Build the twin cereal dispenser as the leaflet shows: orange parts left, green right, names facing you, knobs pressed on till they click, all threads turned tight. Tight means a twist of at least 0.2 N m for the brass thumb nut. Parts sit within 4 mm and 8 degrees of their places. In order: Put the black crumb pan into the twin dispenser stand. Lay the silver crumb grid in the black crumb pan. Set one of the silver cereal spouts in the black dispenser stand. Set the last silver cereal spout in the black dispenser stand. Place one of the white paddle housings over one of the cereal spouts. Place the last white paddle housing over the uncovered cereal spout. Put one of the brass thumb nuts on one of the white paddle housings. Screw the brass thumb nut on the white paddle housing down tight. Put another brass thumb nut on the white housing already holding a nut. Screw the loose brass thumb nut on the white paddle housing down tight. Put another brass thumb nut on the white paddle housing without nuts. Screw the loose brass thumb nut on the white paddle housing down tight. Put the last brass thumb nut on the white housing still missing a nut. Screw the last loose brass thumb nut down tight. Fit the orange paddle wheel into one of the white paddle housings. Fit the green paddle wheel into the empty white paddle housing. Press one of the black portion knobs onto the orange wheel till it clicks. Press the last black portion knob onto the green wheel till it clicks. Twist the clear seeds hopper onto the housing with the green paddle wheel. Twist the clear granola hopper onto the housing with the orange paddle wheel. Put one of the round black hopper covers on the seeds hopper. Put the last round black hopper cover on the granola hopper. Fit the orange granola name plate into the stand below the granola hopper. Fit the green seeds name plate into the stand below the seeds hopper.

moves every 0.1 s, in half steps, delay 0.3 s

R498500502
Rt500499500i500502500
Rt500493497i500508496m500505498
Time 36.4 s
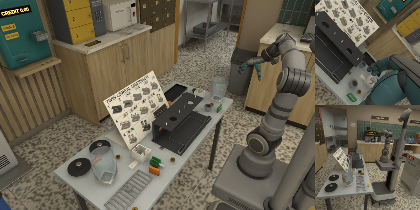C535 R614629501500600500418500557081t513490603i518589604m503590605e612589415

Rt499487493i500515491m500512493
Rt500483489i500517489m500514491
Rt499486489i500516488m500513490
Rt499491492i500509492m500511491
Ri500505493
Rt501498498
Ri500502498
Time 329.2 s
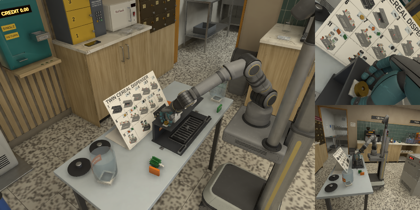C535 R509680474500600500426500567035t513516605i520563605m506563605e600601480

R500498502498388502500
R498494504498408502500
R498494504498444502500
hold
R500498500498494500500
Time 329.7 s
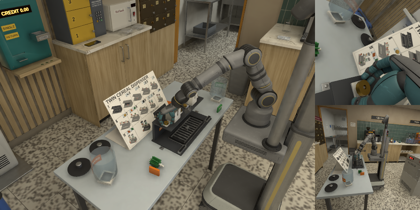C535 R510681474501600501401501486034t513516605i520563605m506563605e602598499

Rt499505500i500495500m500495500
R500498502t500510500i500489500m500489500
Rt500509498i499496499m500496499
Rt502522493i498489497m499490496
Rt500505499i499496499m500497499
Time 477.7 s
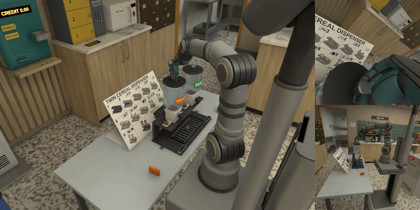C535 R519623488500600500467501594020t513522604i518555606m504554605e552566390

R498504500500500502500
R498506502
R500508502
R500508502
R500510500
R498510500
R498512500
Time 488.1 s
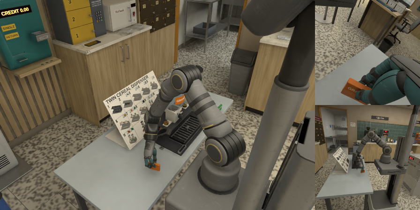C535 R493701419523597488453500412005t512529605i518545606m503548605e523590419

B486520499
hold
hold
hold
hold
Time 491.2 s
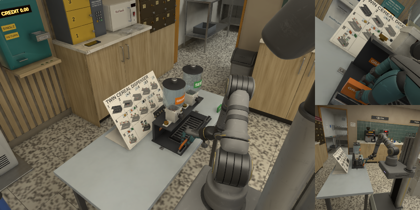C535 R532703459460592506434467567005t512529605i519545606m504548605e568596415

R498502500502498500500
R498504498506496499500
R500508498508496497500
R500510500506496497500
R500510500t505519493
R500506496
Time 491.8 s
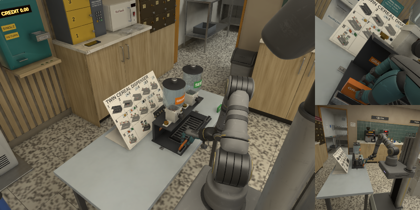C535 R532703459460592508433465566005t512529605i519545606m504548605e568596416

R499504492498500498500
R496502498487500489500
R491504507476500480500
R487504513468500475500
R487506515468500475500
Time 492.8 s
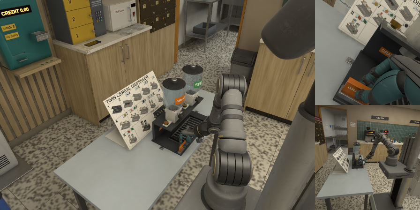C535 R530707460478597487428493569005t513528605i519545606m504548605e559594416

hold
hold
hold
R498500498
hold
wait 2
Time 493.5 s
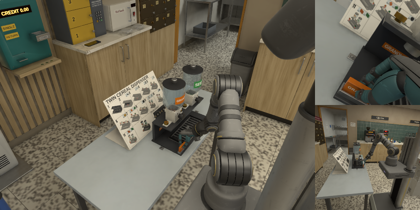C535 R530708461481597485428496569005t513529605i519545606m504548605e558595416

Rt502510497i499493497m500498499
Rt501500500i500499500m500499500
Rt500499500i500501500m500501500
Rt500498500i500501500m500502500
Rt500498500i500502500m500503500
Rt501498500i500506501m500503500
Rt501493499i501515499m500508500
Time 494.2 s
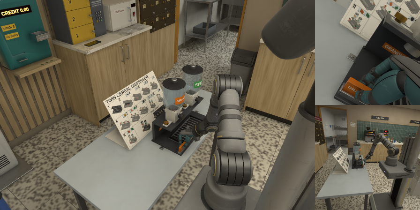C535 R530708461481597485428496569008t513527605i519546607m504549606e558595416

R500500500t500493499i500514497
Rt500496500i499512499
Rt499500500i499504499
Ri499500500
hold
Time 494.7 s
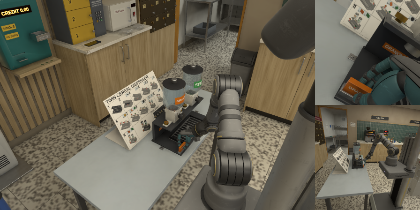C535 R530708461481597485428496569025t513520604i519557605m504557605e558595416

R500490500t500501500i500498500
R500474500
R500458500
R498450500
R498458500
R500476500
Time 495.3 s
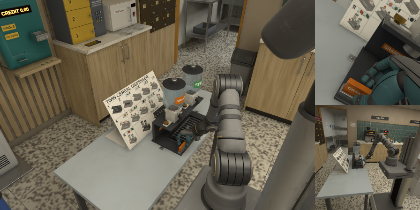C535 R530706461481597485428496569024t513521605i518558605m504558606e558592414

R500492500
hold
hold
R527476482t500497500i500503500m499503500
R549456464
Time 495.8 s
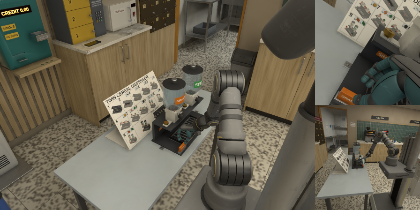C535 R530699460481597485428496569024t513521605i518557605m504558606e557588412

R549456466
Rm500501500
hold
R498500500
hold
hold
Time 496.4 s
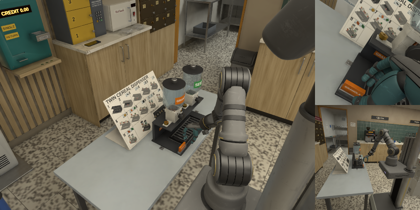C535 R537693455481597486428496569030t512518605i518560605m503561606e559583406

B499494500
B496483500
B493470500
B490459500
B489450499
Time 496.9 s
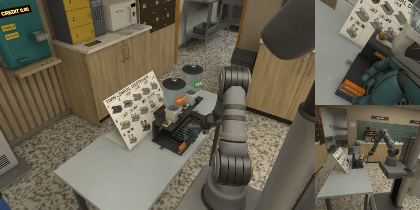C535 R539693457481597485428496569030t512518605i518560605m503561606e561583408

B487442499
B486437499
B485434500
B485433500
B485435500
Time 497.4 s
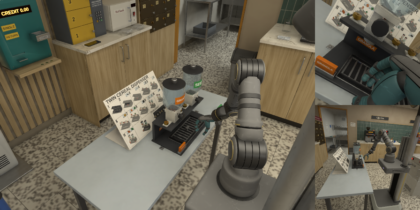C535 R560693475481597485428496569030t512518605i518560605m503561606e581583426

B486441499
B488449499
B490458499
B493468500
B496480500
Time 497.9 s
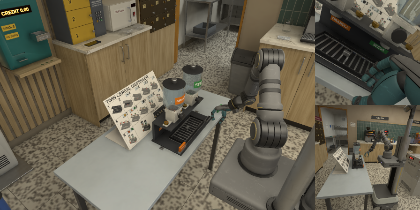C535 R585693496480597485428496569030t512518605i518560605m503561606e606583447

hold
hold
hold
hold
hold
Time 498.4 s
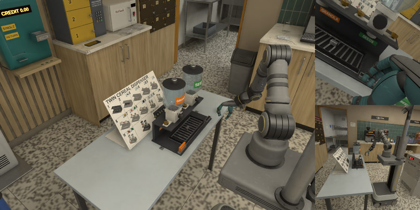C535 R591693502481597485428496569030t512518605i518560605m503561606e613583453

hold
R505502536504498496500
R512506573507496491500
R517510601509496489500
R517510605511496487500
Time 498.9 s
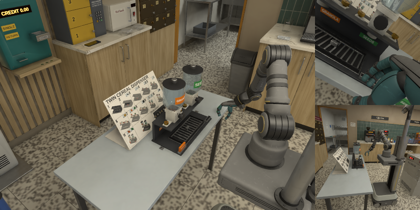C535 R592693503481597486428496569030t512518605i518560605m503561606e613583453

R517508605511496487500
R517508605511496487500
R517508603511496487500
R517510603511496487500
R517508603513496489500
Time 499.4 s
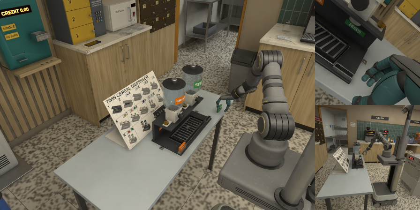C535 R596695527491599492425498566030t512518605i518560605m503561606e611594462

R517508599511496489500
R512506567509498491500
R505502532
hold
hold
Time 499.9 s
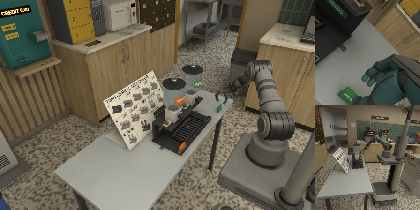C535 R600697549500600499423500563030t512518605i518560605m503561606e609608470

hold
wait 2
R500522502
R500542502
R498552502
R498544502
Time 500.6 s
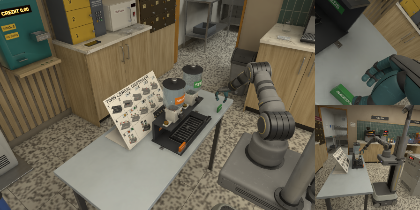C535 R600697550500600500423500564030t512518605i518560605m503561606e610609471

R500540500
R500536500
R500524500
hold
hold
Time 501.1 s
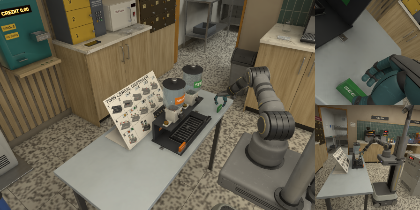C535 R600708550500600500423500564030t512518605i518560605m503561606e611617473

Rt500503500i500498500m500496500
Rt500505500i500495500m500494500
Rt500505500m500494500
Rt500505500i500495500m500494500
Rt500504500i500495500m500494500
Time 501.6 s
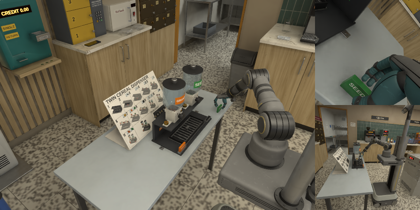C535 R600710550500600500423500564027t513519605i518559605m503559606e611618473

Rt500504500i500495500m500494500
Rt500504500i500495500m500494499
Rt500505500i500495500m500494499
Rt500505500i500495500m500494500
Rt500500499i500495500m501500500
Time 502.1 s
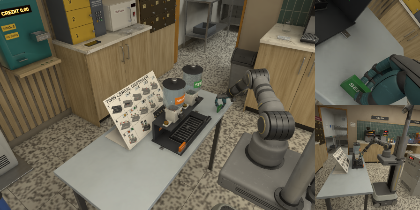C535 R600710550500600500423500564012t513526605i518551605m503550606e611618473

Rt500505498i500497499m500499499
Rt501512496i499494497m500497497
Rt502518494i499492496m500495497
Ri499491496m500494497
R498496500
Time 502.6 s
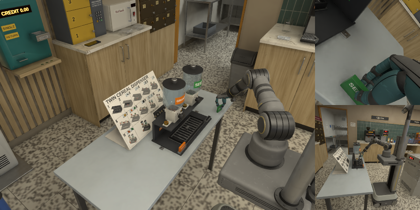C535 R600710550500600500423500564007t513527604i518547606m503547605e611618473

R498486500
R498472500
R500452500
R500442500
R500454498
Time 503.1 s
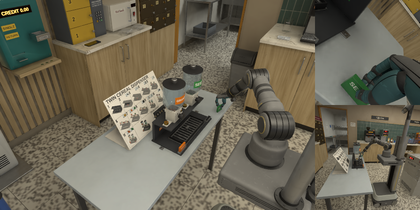C535 R600709550500600500423500564005t513529604i517547605m503546605e611616473

hold
R500494500
hold
hold
R473496464511494509500e505462486
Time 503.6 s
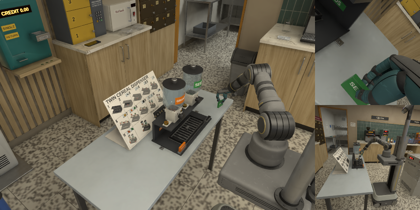C535 R600700550500600500423500564005t513529604i517547605m503546605e610611471

R444490429521488516500
R423486402528484522500
R421486398528482522500
R423490400528482522500t500516494
R428498406526482520500
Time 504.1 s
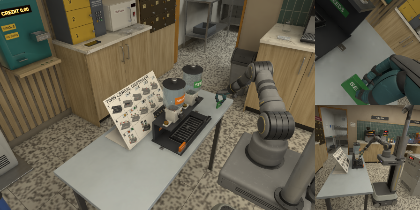C535 R594699543494599509420490560005t513529604i517547605m503546605e613601467

R446518432519486516500
R469538461511492509500
R487536485
hold
R498502500500500502500
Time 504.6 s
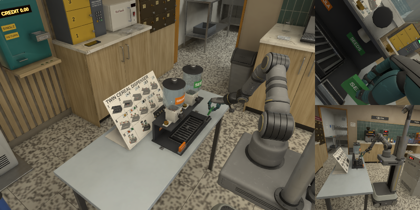C535 R579699524478594526417468546005t512529604i517547605m503546605e620597463

R500500500
R500500500
hold
R500504498500502500500
R500508498500504502500
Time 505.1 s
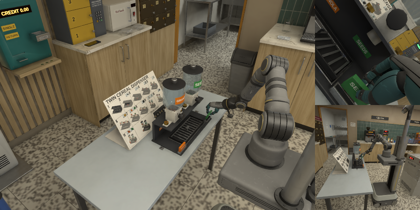C535 R578703523476593526417466545005t512529604i517547605m503546605e621599464

R500512498
R500510500
R500508496
R499504492498500498500
R496502496487500489500
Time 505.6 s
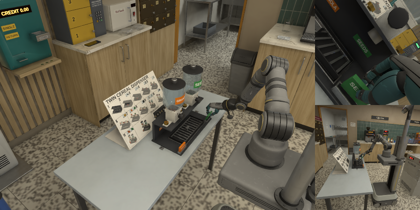C535 R578705522476593527418465546005t512529604i517547605m503546605e621601465

R491502507476500480500
R487504513468500475500
R487506515468500473500
R489514511474500478500
R491520509483500483500
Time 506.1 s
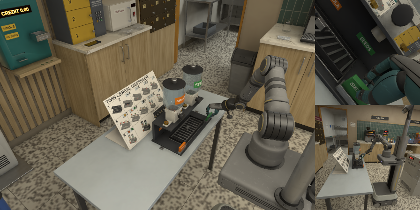C535 R577706522483597518416476549005t512529604i517547605m503546605e617599465

R495522506
R496518504496500494500
hold
hold
hold
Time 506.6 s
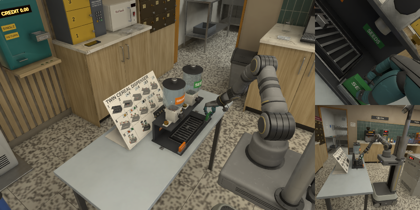C535 R576707524495600503414494551005t512529604i517546605m503545604e609599466

R498502500498500500500
R498492500
R498484500
R498480500
R500482500
hold
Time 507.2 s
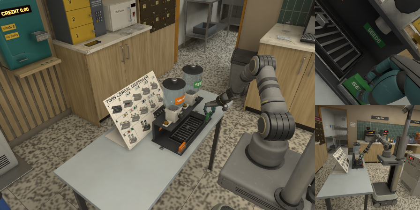C535 R576706524496600502414495551005t512529604i517547605m503546605e608598465

hold
hold
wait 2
R502502496511502509500
R505502492519502516500
R511502489528502520500
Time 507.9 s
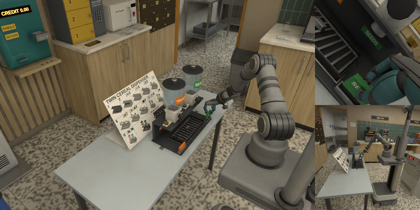C535 R576704524496600502414495551005t512529604i517547605m503546605e608596464

R511502489530502520500
R509504489530504522500e540516503
R509506489528504520500e499514508
R507506493519502514500e479512510
R502508496
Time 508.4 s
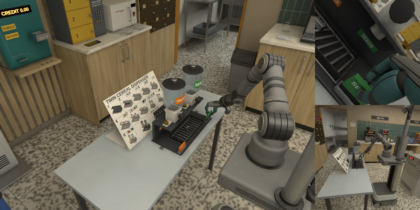C535 R577704522484597519417477550005t512529604i517547605m503546605e619598464

R502508496
R499506494498500498500e484498501
R496502498487500489500
R491500507474500480500
R487500513468500475500
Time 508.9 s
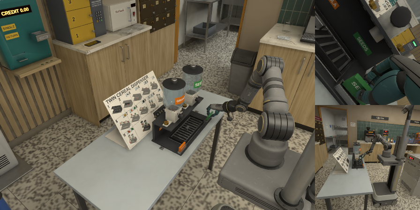C535 R578706521477593529420465548005t512529604i517547605m503546605e616600466

R489502515468500473500
R491510513476500478500
R495516510483500483500
R496516504
R500514502t502515495
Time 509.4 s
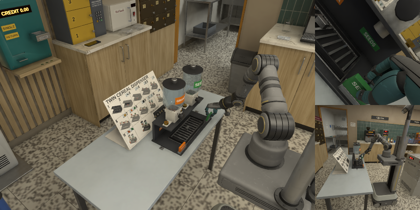C535 R577706522491599510416487553005t512529604i517547605m503546605e608597465

hold
hold
R500502500
R500492500
R500482500
R500476500
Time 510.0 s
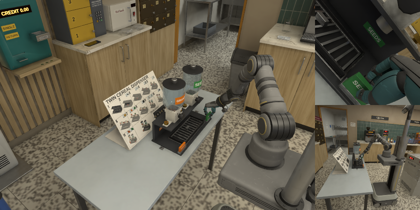C535 R576707523497600505416494553005t512529604i517547605m503546605e605598465

R500480500
hold
hold
hold
R502500498509498507500
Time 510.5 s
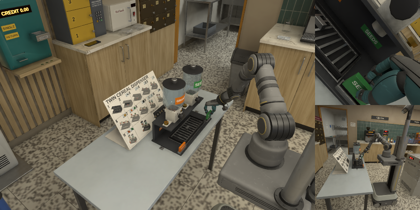C535 R577704523497600505416495553005t512529604i517547605m503546605e605595463

R506502496519498516500
R508502495526496522500
R508502495526496522500
R506504497519498514500
R502506500
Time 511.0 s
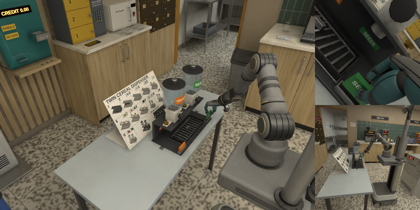C535 R577704523489598514416483551005t512529604i517547605m503546605e610596464

R502508496
R499506494498500498500
R496504496487500489500
R491504507474498480500
R487504513468500475500
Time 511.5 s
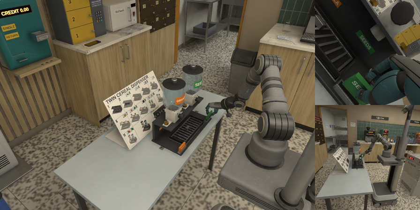C535 R578705522483596522417474549005t512529604i517547605m503546605e614598465

R487506517468500475500
R491510515474502478500
R495516510483500483500
R496512504491500491500
hold
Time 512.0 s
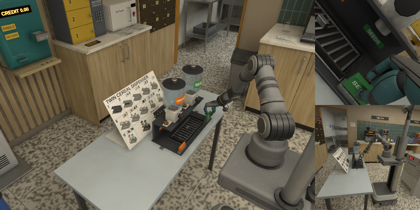C535 R576707524499600501414499551005t512529604i517547605m503546605e604598465

R500508500
hold
hold
R502500498
R502490498
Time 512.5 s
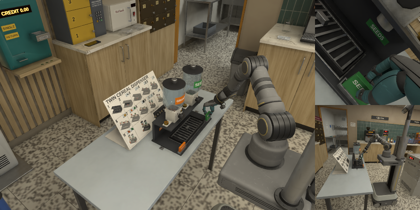C535 R576707525503600497414504551005t512530604i517547605m503547605e600599466

R502482498
R500478500
R498482500
hold
hold
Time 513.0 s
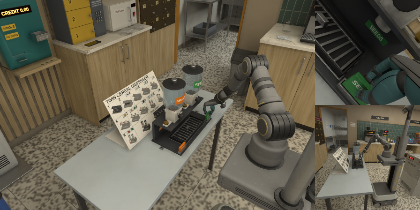C535 R576705524503600497414504551005t512530604i517547605m503547605e600597464

hold
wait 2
R504500498511502509500
R505500494520502518500
R509500491528502524500
R507498491530502525500
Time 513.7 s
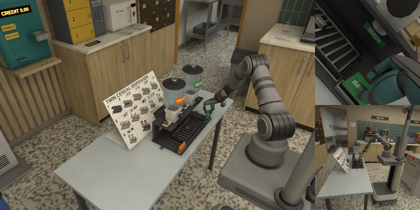C535 R576704524502600498414502551005t512530604i517547605m503547605e601597464

R507500491530502525500
R507500491530502525500
R507504489530502524500e529520510
R505506492528502524500e467520517
R504504496521502516500e445516517
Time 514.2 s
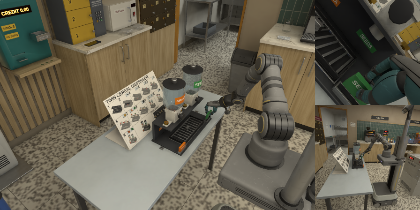C535 R577704523483596521417474550005t512530604i517547605m503547605e615597464

R502506500
R502504498e480506504
R501504494498500498500e484500499
R494502497487500489500
R491502507476500480500
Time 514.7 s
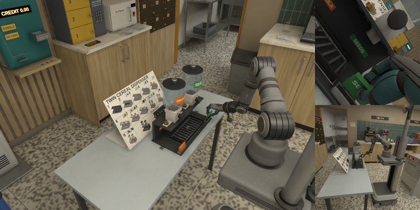C535 R578705522473590534422459546005t512530604i517547605m503547605e610601467

R487504513468498473500
R489504515468500473500
R491510515474500478500
R495514512483502485500
R497514506
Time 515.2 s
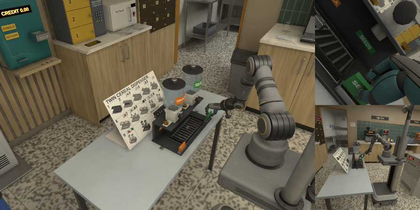C535 R577706523486597518417479551005t512530604i517547605m503547605e603598465

hold
R500508500500500498500
hold
hold
R500498500
R498490500
